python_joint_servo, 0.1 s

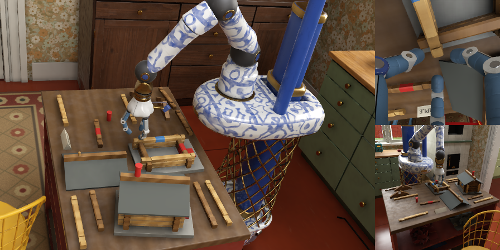R joints -38 42 -31 116 37 32 -63, 462 81 99, 0 -3 -100, 71 70 -2, 38, tips 0 -27 146, 23 13 147, -23 13 147. Torso joints 546. Base. Camera 876 1330 1077, -36 -74 -57, -93 32 17
arm.servo_j([-0.659, 0.727, -0.542, 2.025, 0.641, 0.562, -1.103])
arm.gripper.move(0.038)
arm.move_thumb(0.000, -0.027, 0.146)
arm.move_index(0.023, 0.013, 0.147)
arm.move_middle(-0.023, 0.013, 0.147)
torso.move(0.546)
base.move(0.000, 0.000, 0.000)

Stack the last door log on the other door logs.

arm.servo_j([-0.543, 0.842, -0.586, 1.873, 0.720, 0.645, -0.934])
arm.move_thumb(0.000, -0.028, 0.146)
arm.move_index(0.023, 0.013, 0.146)
arm.move_middle(-0.024, 0.013, 0.147)
